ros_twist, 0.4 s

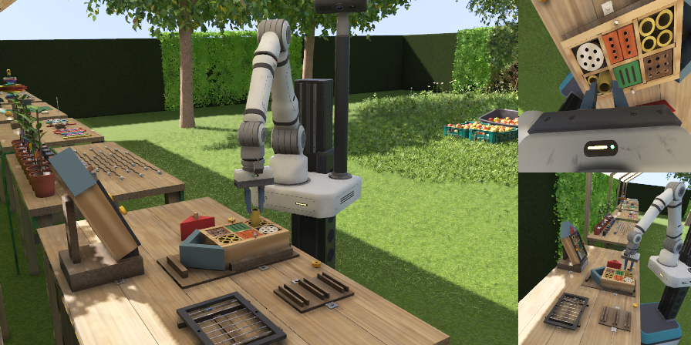R 459 111 131, -1 1 -100, 75 -66 -1, 27. Base. Camera 1599 877 594, -81 -53 -25, -54 84 -2

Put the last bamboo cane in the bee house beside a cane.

twist: {linear: {x: 0.000, y: 0.000, z: -0.083}, angular: {x: 0.00, y: 0.00, z: 0.00}}
gripper: {position: 0.000}
cmd_vel: {linear: {x: 0.000, y: 0.000}, angular: {z: 0.000}}
